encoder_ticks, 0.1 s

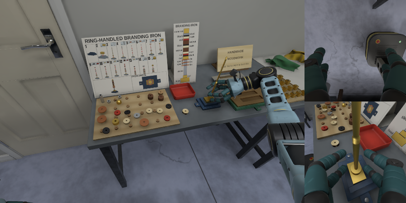R joints 47 42 -3 41 88 -99 0, 567 -402 852, 31 79 -53, 93 -36 0, 33, tips 19 -25 131, 19 24 131, -19 25 131, -19 -25 131. L joints 85 114 -105 144 -105 76 -59, 251 369 789, 0 0 -100, 0 -100 0, 112, tips 19 66 131, 19 -66 131, -19 -66 131, -19 66 131. Torso joints 599. Base. Head -12 45. Camera 132 -17 1302, 69 -15 -71, -21 -98 0
2579,2526,2019,2518,3051,921,2049,33,19,-25,131,19,24,131,-19,25,131,-19,-25,131,3011,3344,851,3681,853,2917,1378,112,19,66,131,19,-66,131,-19,-66,131,-19,66,131,599,0,0,2048,1912,2559

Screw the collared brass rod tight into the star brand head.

2578,2526,2019,2519,3051,922,2050,29,19,-22,131,19,21,131,-19,18,131,-19,-18,131,3011,3344,851,3681,853,2917,1378,112,19,66,131,19,-66,131,-19,-66,131,-19,66,131,599,0,0,2048,1913,2559
